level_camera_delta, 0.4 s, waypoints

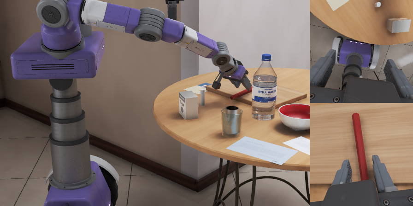R 339 615 1882, 49 71 50, 72 0 -70, 42. L 58 352 1877, 0 100 0, 1 0 -100, 94. Camera 1388, -1 34 94, 100 2 0

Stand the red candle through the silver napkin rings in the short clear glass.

R501524501 L500500500
